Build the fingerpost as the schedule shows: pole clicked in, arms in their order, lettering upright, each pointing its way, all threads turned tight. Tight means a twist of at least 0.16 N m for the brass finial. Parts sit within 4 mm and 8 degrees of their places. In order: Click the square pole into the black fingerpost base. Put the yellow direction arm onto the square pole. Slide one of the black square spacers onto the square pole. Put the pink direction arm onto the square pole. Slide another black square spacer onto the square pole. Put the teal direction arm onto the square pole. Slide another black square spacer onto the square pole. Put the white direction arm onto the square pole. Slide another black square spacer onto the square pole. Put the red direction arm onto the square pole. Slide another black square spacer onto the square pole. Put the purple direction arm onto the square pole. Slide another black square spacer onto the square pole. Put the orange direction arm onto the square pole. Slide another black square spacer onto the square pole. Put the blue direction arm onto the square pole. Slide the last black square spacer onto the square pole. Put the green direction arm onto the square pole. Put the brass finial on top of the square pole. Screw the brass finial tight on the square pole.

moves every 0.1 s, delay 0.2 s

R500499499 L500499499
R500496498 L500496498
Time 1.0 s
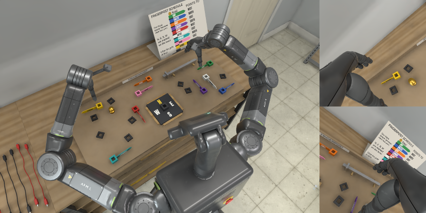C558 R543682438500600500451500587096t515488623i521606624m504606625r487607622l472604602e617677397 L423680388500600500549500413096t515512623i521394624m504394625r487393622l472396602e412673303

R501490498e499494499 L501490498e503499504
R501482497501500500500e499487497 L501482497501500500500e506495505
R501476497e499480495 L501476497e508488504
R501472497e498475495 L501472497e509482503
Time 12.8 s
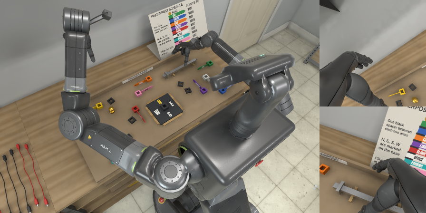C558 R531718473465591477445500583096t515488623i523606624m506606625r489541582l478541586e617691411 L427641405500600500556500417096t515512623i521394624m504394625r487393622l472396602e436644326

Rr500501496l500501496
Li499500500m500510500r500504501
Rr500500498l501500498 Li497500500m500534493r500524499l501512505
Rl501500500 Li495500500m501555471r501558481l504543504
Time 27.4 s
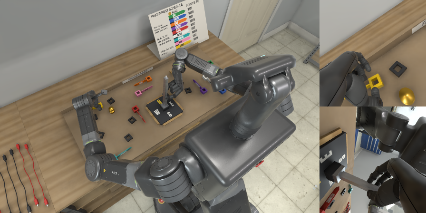C558 R509715403425541447559505420010t511534624i522559625m500558625r490543556l478542551e593697409 L416738405520598509543499410024t516480606i517425608m506457574r490460566l479461559e444694306

R500492499 L500499500500500501500
R500492499
hold
hold
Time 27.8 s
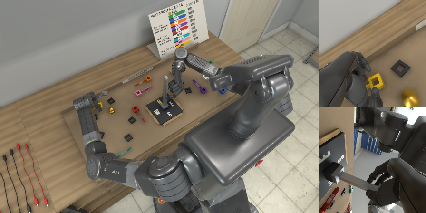C558 R509714403426543447559504420010t513534624i523559625m500558625r490543556l478542551e593697409 L415740406519598509544500410024t516480606i517425608m506457574r490460566l479461559e445695306

Rt504536482i498482492
hold
Rt501520493i498491497m504489495 L501502499
R501495499t499500500i498500500m500500501 L501507499500499500500
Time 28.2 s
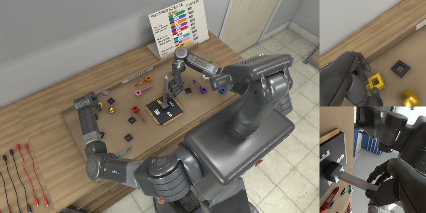C558 R509713402426543448560504420010t515534624i523560625m500558625r490543556l478542551e593697409 L415740406519598509544500410024t516480606i517425608m506457574r490460566l479461559e445695306

Rt499499500i498501500m499501500 L502511499
Rt498499500i499502500m498501500 L501512499
Rt498499500i500502500m499502499 L501511499
Rt499498499i500503499m500503499 L501507499
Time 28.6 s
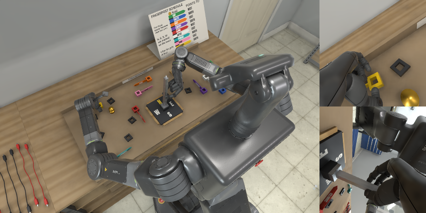C558 R509712402426542447560504420013t517532625i523561626m501560626r490543556l478542551e593697410 L415743406519598509545500411024t516480606i517425608m506457574r490460566l479461559e445695307

R506497503502501497500t499492499i500508499m502509499r500500503l500500503
R515490509506501492500t500487499i500512500m503513500r500499504l501498505
R522487515509506487500t500489500r500498507l500499503
R522491518510514483500t500494500m504506500r500499504l501498504
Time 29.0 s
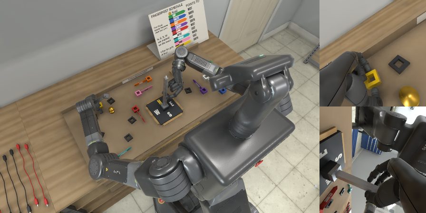C558 R509712403426543448559504420020t515529624i523565625m500563625r490543557l478542552e594696410 L415746406519598509545500411024t516480606i517425608m506457574r490460566l479461559e446696307

R519497519510523481500i501501500r500500503l501499504
R514501517508529481500m503501500r500500502l501499503e532490504
R510505516506533481500l500500502
R508506516504534481500m501500500r500500502l500500501
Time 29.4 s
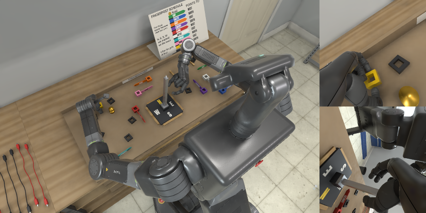C558 R517709411431565468545504411040t515519624i523574625m505574625r490542563l479539557e603691414 L415746406519598509545500411024t516480606i517425608m506457574r490460566l479461559e446696307

R507506516501534480500r500499501 L500499500
R507506516499533480500r500499501
R506507517497533481500r500499501
R507507518494534482500
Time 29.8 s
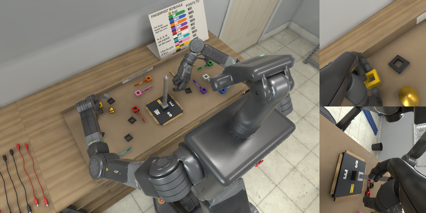C558 R521712419446584503500503400041t515519624i524574625m506574625r490541565l479539559e612688414 L415746406519598509545500411024t516480606i517425608m506457574r490460566l479461559e446696307

R507506519492534482500
R506507520490534483500
R506507520489533485500
R507508521487533486500
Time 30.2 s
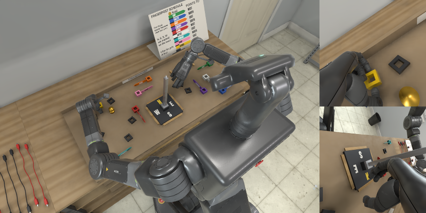C558 R525716427475596515454502411041t515519624i524574625m506574625r490540566l479539559e614686415 L415746406519598509545500411024t516480606i517425608m506457574r490460566l479461559e446696307

R507507522485533487500
R507507522484533489500
R508508521483533492500
R509510521482533494500
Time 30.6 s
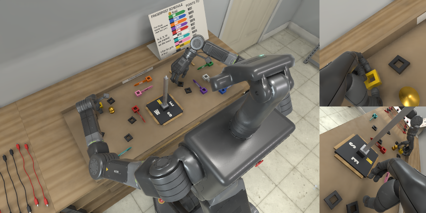C558 R529720436500600502419501441041t515519624i524574625m506574625r490540566l479539559e613685416 L415746406519598509545500411024t516480606i517425608m506457574r490460566l479461559e446696307

R509513519482532495500e506502497
R508517516482531497500e508505495
R506520511484528499500e509508493
R504519506488522501500
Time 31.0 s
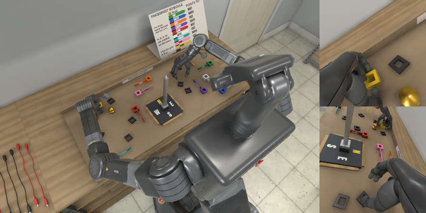C558 R532724443505597475401500484041t515519624i524574625m506574625r490540566l479539559e614686416 L415746406519598509545500411024t516480606i517425608m506457574r490460566l479461559e446696307

R503513502493514501500
R501506499497506501500
R500500499
hold
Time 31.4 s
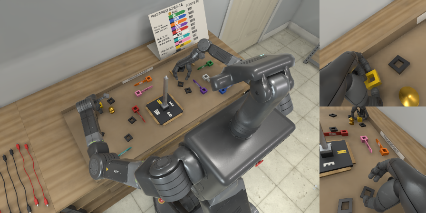C558 R533732446494590457401501516041t515519624i524574625m506574625r490540566l479539559e617689413 L415746406519598509545500411024t516480606i517425608m506457574r490460566l479461559e446696307

hold
R500499499500500500500
hold
Rt500497501i499505501m500496498
Rt500488502i497515502m499483488
Rt500477501i495524501m499471468
Rt500475498i494522498m500475458
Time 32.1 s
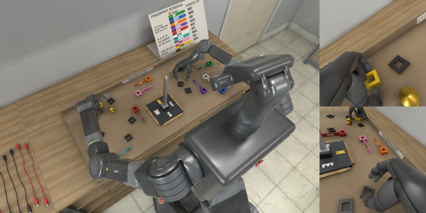C558 R533732446493590457401500517041t515518624i524575626m506574625r490540566l479539559e617689412 L415746406519598509545500411024t516480606i517425608m506457574r490460566l479461559e446696307

Rt501481497i494516496m501487464
Rm501498484
Rm500499494
Rt500499500m500500497
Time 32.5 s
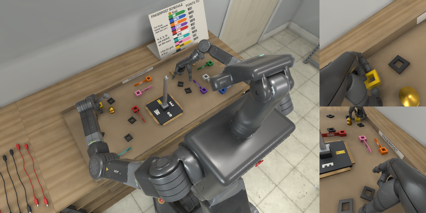C558 R533732446493590457401500517064t515492624i517599626m506544582r490540566l479539559e617689412 L415746406519598509545500411024t516480606i517425608m506457574r490460566l479461559e446696307

hold
Rt500502501i500497501 Lt500498500i500503500
R501500499t500508501i500491500m500500499 L500500499t501496500i500505500
R501502499t500513501i500488500 Li500505500
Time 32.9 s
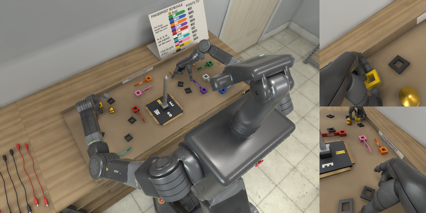C558 R533732446493590457401500517070t515488623i515602625m506543575r490540566l479539559e617689412 L415746406519598509545500411024t516480606i517425608m506457574r490460566l479461559e446696307

R500503499t499512501i499490497 Li501505500
R500504499t500510497i500490489 Lt500497500i500505500
R500504499t500510491i501488483 Li501505500
R500503499t500512483i501490485 Lt500500499i500502499
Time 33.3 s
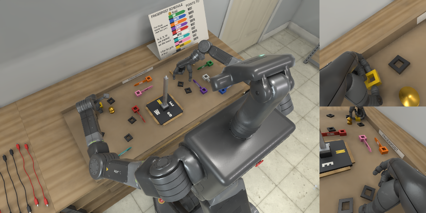C558 R533733446493590457401500517052t515500624i515590625m506543574r490540566l479539559e617690412 L415746406519598509545500411018t517477606i517431608m506457574r490460566l479461559e446696307

R500502499t500510485i500497492 Lt500496498i501506497m500500498r500499498l500500498
R500503499t500504494i500501500 Lt501491497i502510495m500500497r500500497l501500497
R500503499t500503500i501496499m500500499r500500499 L501500499t501490497i502510495m500500497
R500503499t500501499i500498500m501500500r500500501 L501498499t501488497i502512495m500500497r500500497l501499497
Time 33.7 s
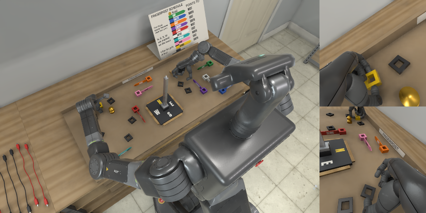C558 R533735446493590457401500517031t516514610i516577608m506543574r490540566l479539559e617690412 L415746406519598509545500411016t517476606i517433608m506457574r490460566l479461559e446696307

R500503499t500502499m500500499r499500500 L501488499m500500497r500500497
R500503499t501507496i501495498m500500498r500500498l500500498 L501476499500497500500m500500497l500500498
R500503499t501502498i500500499m500500501r499500500l501500500 L506465501501488500500t501488496m500500497r499500497l500500498e494495494
R501503499t500503498i500497499m500500501r500500499 L516464503500479500500
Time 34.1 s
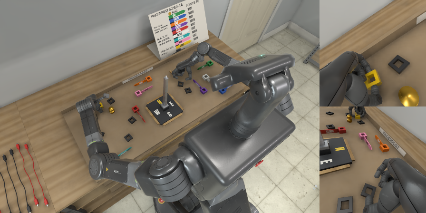C558 R533737446493590457401500517028t516517608i516575608m507543574r490540566l479539559e616691412 L416745406519598509545499411016t517475607i517433608m506457570r491460562l479460555e446696307

R501503499t500498500i499503501r500500501l500500501 L533474508500471500500m500500497r500499497l500499498
R501503499 L547487512500466500500
R500504499r500500501 L556495516500464500500m500500497r500499498l500499498
R500504499t500499500 L558499517500464500500
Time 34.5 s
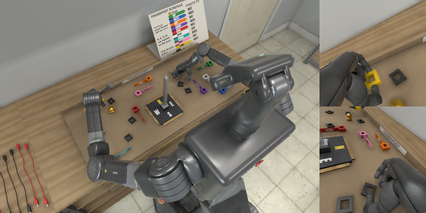C558 R533738446493590457401500517023t516520606i517573607m506543574r490540565l479539559e616691411 L422733407516598514567500425015t517475607i517433608m506457566r490460559l479460553e446696305

R500503499 L555503516500465500500
R501502499 L548509513500468500500m500498499r500499499l500499499
R500501499 L534515508499475500500
R500500499 L520520504499482500500
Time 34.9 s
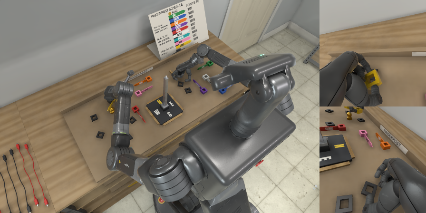C558 R533740446493590457401500517026t516519606i516575607m506543574r490540566l478539559e615692411 L444732414507598520594500467015t518475607i517433608m506457563r490459557l478459551e462704318

L507520501499490500500r499498499e512502509
L502519500e505502502
L500516499e502502499
L501514499
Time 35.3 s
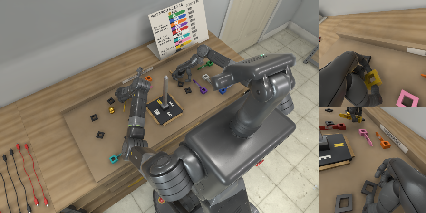C558 R533741446493590457401500517026t516519606i516575607m506543574r490540566l478539559e615692411 L453740417502598521600500493016t518475607i517433608m506455563r490458556l478458551e473706326

L500510499
L500505499
hold
L500501498
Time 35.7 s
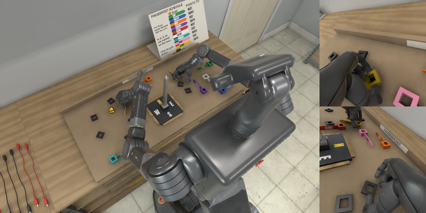C558 R533741446493590457401500517026t516519606i516575607m506543574r490540566l478539559e615692411 L453746417502598520600500494016t518475607i517433608m506455563r490457556l478458551e474707326

Lt500491496i502511496
Li502510496
Li502511495
Lt500489496i502512495
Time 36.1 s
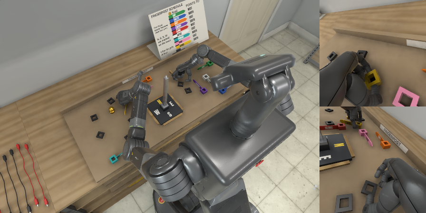C558 R534741446493590457401500517026t516519606i516575607m506543574r490540566l478539559e615692411 L453746417502598521600500494016t518475607i517433608m506455563r490457556l478458551e474707326

Li502513495
R499498498
hold
R499499498
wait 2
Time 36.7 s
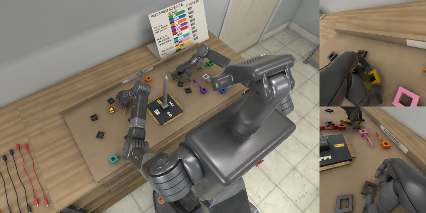C558 R533741446493590457401500517026t516519606i516575607m506543574r490540566l478539559e615692411 L453746417502598521600500494016t518475607i517433608m506455563r490457556l478458551e474707326

hold
L500500499t500494498i501507498
Lt500500499i500501500
L500499499t500501500i500499500
L500497499t500502500i500498500
L500488498501501500500t500503500i500498500
L499479498501504500500t500503500i500497500
L498481498502514500500t499505500i499495499m500501504r500502504l500501503
L498490499504525500500t499503500m500502507
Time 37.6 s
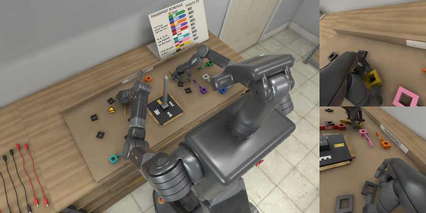C558 R533741446493590457401500517026t516519606i516575607m506543574r490540566l478539559e615692411 L453745417502598521600500493019t518477606i517430608m506455563r490457556l478458551e474707326

L498497498505532499500m500502507r500502507l501502506e473501470
L498498498505534498500t499500500m500501507r500500504l500501504
L497498499505535497500m500500505r500500504l500500503
L497499500504536496500l500500502
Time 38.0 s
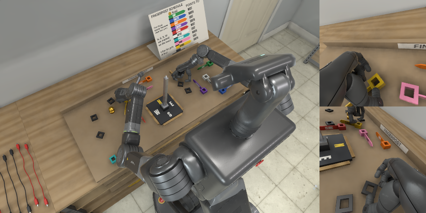C558 R533741446493590457401500517026t516519606i516575607m506543574r490540566l478539559e615692411 L453740417509597523593500464025t517481606i516426607m506457569r490459560l478459554e466708318

L497499500504535496500r500500502
L497499500504535495500r500500502
L497499500504535495500l501500501
L497499500503535495500r500501501
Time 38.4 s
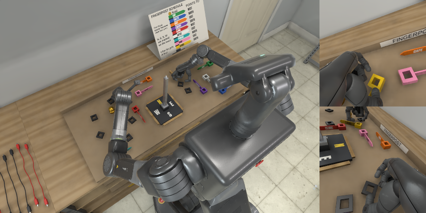C558 R533741446493590457401500517026t516519606i516575607m506543574r490540566l478539559e615692411 L453740417524595520565499424025t516481606i516425607m506457574r490459564l478460558e456704309

L497499501502534495500
L497498502502531495500r500501501l500501501
L499497502501525496500
L500498500501519497500
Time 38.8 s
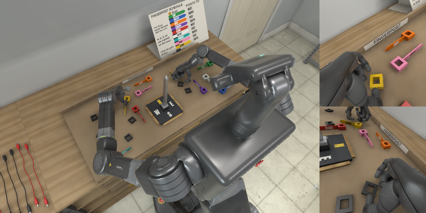C558 R533741446493590457401500517026t516519606i516575607m506543574r490540566l478539559e615692411 L452740416537593508522499402025t516481606i516425607m506457574r490459566l479460559e449697312

L500498499501511498500
hold
hold
hold
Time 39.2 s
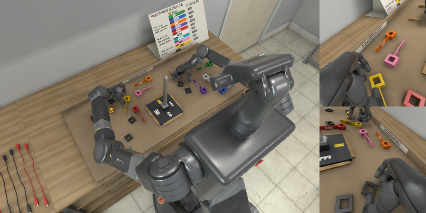C558 R533741446493590457401500517026t516519606i516575607m506543574r490540566l478539559e615692411 L452740417542591498494500400025t516481606i516425607m506457574r490460566l478461560e450693320

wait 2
L500505500500499500500
L500511500499498500500
L500514500
L500511499
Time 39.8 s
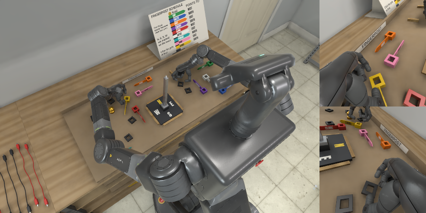C558 R533741446493590457401500517026t516519606i516575607m506543574r490540566l478539559e615692411 L452740417542591498494500400025t516481606i516425607m506457574r490460566l478461560e450693320

L500508499
L500504499
hold
hold
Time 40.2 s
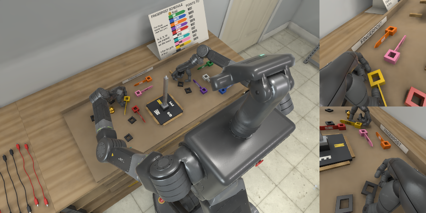C558 R533741446493590457401500517026t516519606i516575607m506543574r490540566l478539559e615692411 L452746417542591497495499400025t516481606i516425607m506457574r490460566l478461560e452694321

hold
Lt501495500i501505500
L500500499
Li501505500
Li500505500
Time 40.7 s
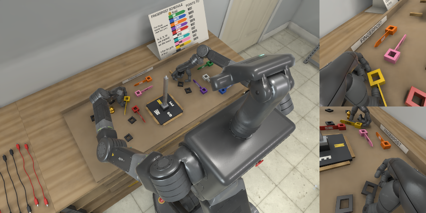C558 R533741446493590457401500517026t516519606i516575607m506543574r490540566l478539559e615692411 L452746417542591498495499400022t517479607i517428607m506457574r490460566l478461560e452694321

Li500505500
Lt500502500i499500500
Lt500497499i501503499m500500499r500500499l501500499
Lt500492497i501507496m500500497r500500497l501500497
Lt501489496i502510495
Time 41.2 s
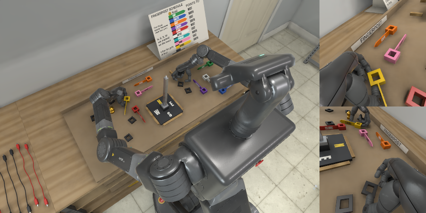C558 R533741446493590457401500517026t516519606i516575607m506543574r490540566l478539559e615692411 L452746417542591498495499400018t517478607i517432608m506457574r490460566l478461560e452694321

L500497499m500500497r500500497
L501486498t501488497i502512496m500500497r500500497l501499497
L503472497499499500500m500500497
R500498499 L511457494492495500500m500500497r500500497
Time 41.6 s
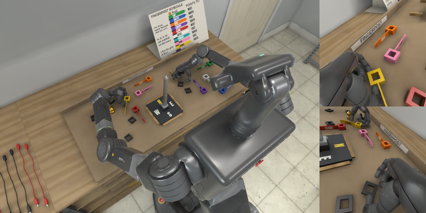C558 R533741446493590457401500517026t516519606i516575607m506543574r490540566l478539559e615692411 L452746417542591497495499400016t518475606i517433607m506457570r490460563l479461557e452694321

L520446491486491500500t500488495m500500497r500499497l500500498
L527440488485487500500
L530439486488486499500i502512494m500500497r500499497l500500498e485482496
L531439485494486499500e486484495
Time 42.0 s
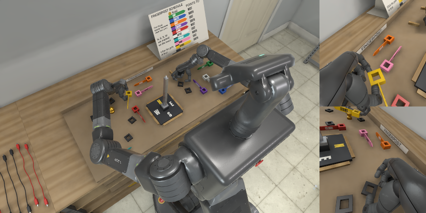C558 R533740446493590457401500517026t516519606i516575607m506543574r490540566l478539559e615692411 L457728415543590490504487401015t517475607i517433608m506457566r490460559l479460553e447690318

L531438484498486499500
L531438483499486499500m500499498r500499499l500499499
L531437484499486499500
L532438484499486499500
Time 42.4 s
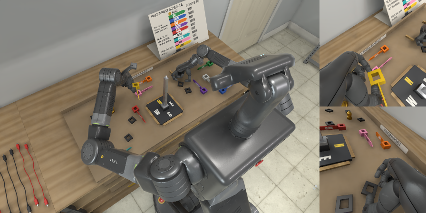C558 R533741446493590457401500517026t516519606i516575607m506543574r490540566l478539559e615692411 L470703409545589493524480405015t517475607i517433608m506457564r490459557l479460552e441684316

L534440483501486500500m500499500r500499499l500499499
L539447480507486503500
L543459477512486507500
L541478478512489507500
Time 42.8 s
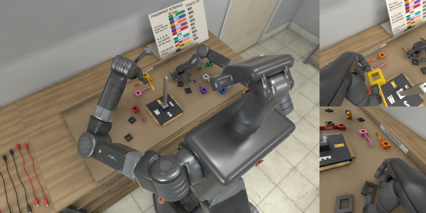C558 R533741446493590457401500517026t516519606i516575607m506543574r490540566l478539559e615692411 L483679403545589504543482412016t517475607i517433608m506455563r490458556l478459551e440677320

L533494482510493505500
L519501490
L507501496
L500499498500500500500
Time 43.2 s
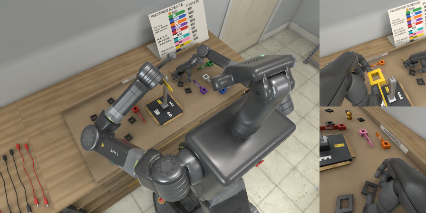C558 R533741446493590457401500517026t516519606i516575607m506543574r490540566l478539559e615692411 L498672396535591524556500417016t517475607i517433608m506455563r490458556l478458550e442674326

L499499498
hold
R500502498 L504499501
R500508498 L511500507501500499500
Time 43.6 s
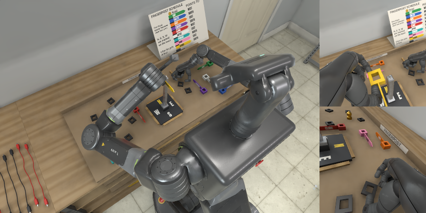C558 R533741446493590457401500517026t516519606i516575607m506543574r490540566l478539559e615692411 L498672396535591524556500417016t517475607i517433608m506455563r490458556l478458550e443675327

R500512498 L516500510501500498500
R500513499 L516500510501500498500
R499510499 L512502507501500498500
R499506499 L506506503
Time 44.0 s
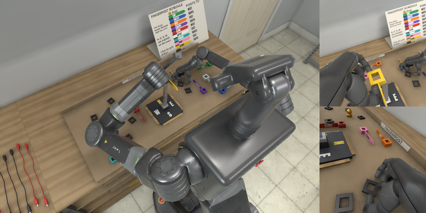C558 R533744446493590457401500517026t516519606i516575607m506543574r490540566l478539559e614693410 L503673399537590525556500417016t517475607i517433608m506455563r490458556l478458550e445675330

L502510499
R500500499 L500511498
L500512498501500500500
L500512499
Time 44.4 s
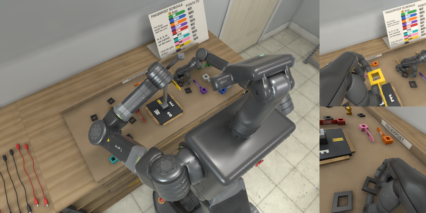C558 R533747446493590457401500517026t516519606i516575607m506543574r490540566l478539559e613695410 L506676401538589525556500417016t517475607i517433608m506455563r490458556l478458550e447677331

L500516499e498507491
L500523499
L500534498
L500545498
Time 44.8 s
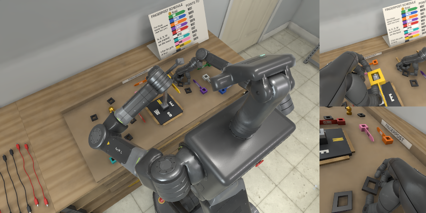C558 R533747446493590457401500517026t516519606i516575607m506543574r490540566l478539559e613694410 L506682401538589526556500417016t517475607i517433608m506455563r490458556l478458550e447681328

L499553498
Ri500500501 L499556499e503525474
L500557499e503523474
L500556499e505521476
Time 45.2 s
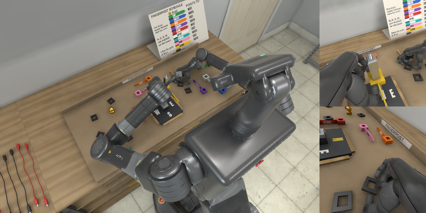C558 R533747446493590457401500517026t516519606i516575607m506543574r490540566l478539559e613694410 L506701401538589526556500417016t517475607i517433608m506455563r490458556l478458550e448690320

L500554498
L500551498
L500542498
Ri500501500 L500529499
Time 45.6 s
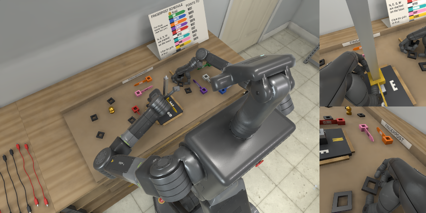C558 R533747446493590457401500517026t516519606i516575608m506543574r490540566l478539559e613694410 L506724401538589526556500417016t517475607i517433608m506455563r490458556l478458550e450699310

L500515499
hold
L499500499
hold
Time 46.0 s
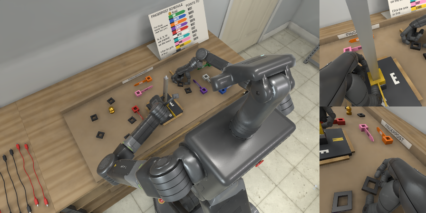C558 R533747446493590457401500517026t516519606i516575607m506543574r490540566l478539559e613694410 L506735401538589526556500417016t517475607i517433608m506455563r490458556l478458550e453703306

hold
R499500498t500505500i500495500 Lt500494498i501507497
L500499499t499500500i500501500
R500501499 Lt500501500i500499500
Ri500495500 L499497498t500502500i500498500
Ri501495500 L492490494t500503500i500498500
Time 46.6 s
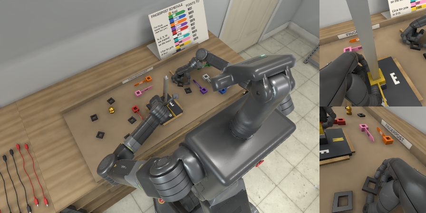C558 R533747446493590457401500517022t517521606i517572607m506543574r490540566l478539559e613695410 L506735401538589526556500417016t517475607i517433608m506455563r490458556l478458550e453703305

R499500499t499500500 L483482489500501500500t500503500i500497500e483487490
Rt499501500i500499500 L468478482500502500500t499504500i499494500m500501504r500500503l500501503e472478480
Rt500506499i501495498m500500498r500500498l501500498 L455477477499504501500i499495499m500500506r500501504e466470470
Rt500511497i501492496m500500497r500500497 L446477476498506502500i499498499m500500506r500503504l501502506e464463464
